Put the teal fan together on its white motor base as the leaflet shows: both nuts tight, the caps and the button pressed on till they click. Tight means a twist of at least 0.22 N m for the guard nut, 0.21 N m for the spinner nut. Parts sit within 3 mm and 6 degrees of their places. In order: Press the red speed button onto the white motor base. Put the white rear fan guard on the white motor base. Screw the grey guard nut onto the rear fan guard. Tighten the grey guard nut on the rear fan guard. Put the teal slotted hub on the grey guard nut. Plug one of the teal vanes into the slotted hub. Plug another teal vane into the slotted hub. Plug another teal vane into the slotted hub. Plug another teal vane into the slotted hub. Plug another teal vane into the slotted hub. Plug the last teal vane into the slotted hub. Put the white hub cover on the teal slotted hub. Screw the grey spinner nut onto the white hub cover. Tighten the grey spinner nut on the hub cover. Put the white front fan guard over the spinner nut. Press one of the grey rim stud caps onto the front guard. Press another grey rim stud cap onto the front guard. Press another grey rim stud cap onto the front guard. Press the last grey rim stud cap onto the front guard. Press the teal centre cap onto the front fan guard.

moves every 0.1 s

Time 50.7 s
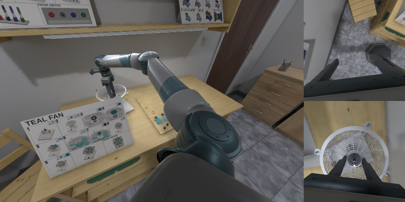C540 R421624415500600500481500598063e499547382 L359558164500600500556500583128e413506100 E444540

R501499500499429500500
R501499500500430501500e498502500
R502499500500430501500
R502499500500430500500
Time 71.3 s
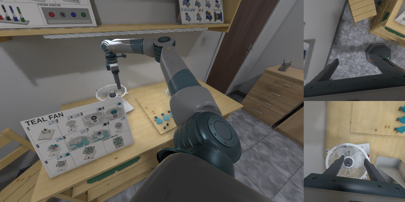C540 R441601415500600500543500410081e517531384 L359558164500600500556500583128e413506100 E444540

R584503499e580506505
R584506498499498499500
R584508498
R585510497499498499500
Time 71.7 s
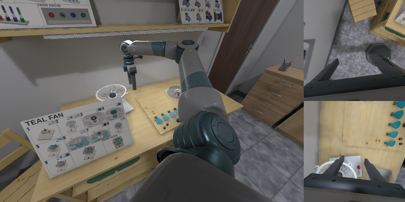C540 R468604415500600500545500410081e545535385 L359558164500600500556500583128e412506100 E444540

R585512498
R585513498499498499500
R584514498
R583514498500498499500
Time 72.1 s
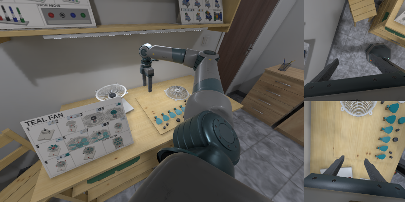C540 R496608414500600500546500411081e570545379 L359558164500600500556500583128e412506100 E444540

R582514498
R583515498500498500500
R583515497e554540465
R583515497499498499500e551541462
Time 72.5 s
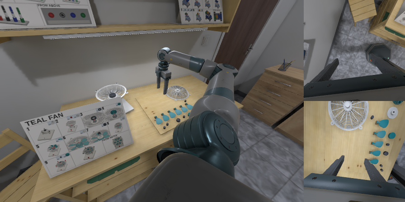C540 R523613414499600500548500412081e591557369 L358558164500600500556500583128e412506100 E444540

R582514497
R582515497499498499500e541528461
R582515498e542510459
R583514498500498499500e541498458
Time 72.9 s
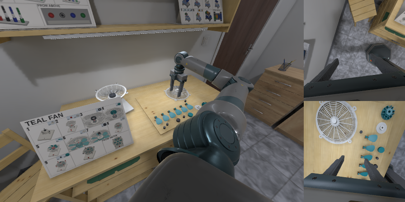C540 R550618413499600499550499413081e606568355 L358558164500600500556500583128e412506100 E444540

R583513498e538490459
R583512498e534492459
R583513498501499499500e529496462
R583513498501498499500e524502465
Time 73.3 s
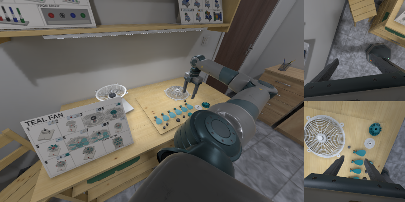C540 R578623413500600499551499414081e618566342 L358558164500600500556500583128e411506100 E444540

R583514498e520503469
R582514498500498500500e516504473
R577514498e513503476
R569514498500498500500e509503483
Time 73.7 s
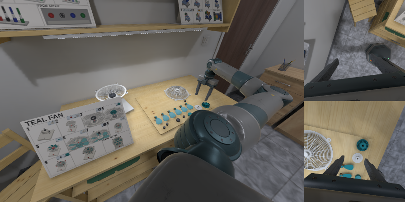C540 R604628413499600499553500415081e624567332 L358558164500600500556500583128e411506100 E444540

R555516498e506505487
R541518499501498499500
R525519499
R512517499
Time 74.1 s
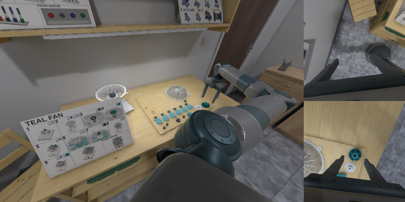C540 R617634413499600499555500416081e625569329 L358558164500600500556500583128e411506100 E444540

R504513499
R501508500
R500504500
hold
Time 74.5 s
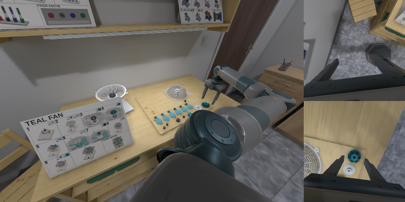C540 R618637413500600500555500416081e625570328 L358558164500600500556500583128e411506100 E444540

hold
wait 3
R499499499
hold
R499499499
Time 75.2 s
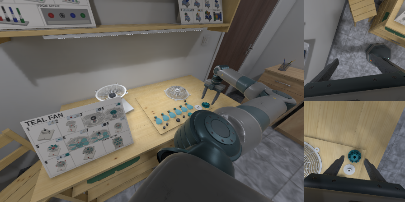C540 R618637413500600500555500416081e625570328 L358558164500600500556500583128e411506100 E444540

hold
hold
R500505499500496500500
R500511498500492500500
R501518498500491500500
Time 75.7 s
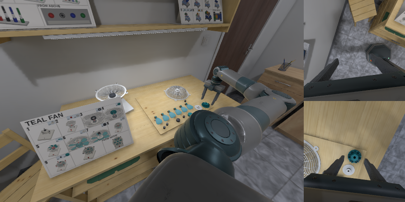C540 R618640412500600500559500419081e625570328 L358558164500600500556500583128e411506100 E444540

R501521499500493500500e499508498
R501520499e498510501
R500517499
R500511499
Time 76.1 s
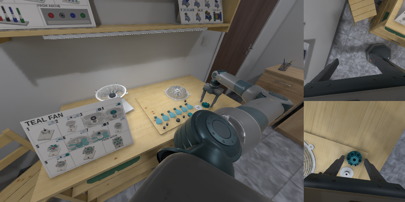C540 R618646412500600499563499422081e625573328 L358558164500600500556500583128e411506100 E444540

R500507499
R500503500
R500501500500500500460
R500500500500500500460
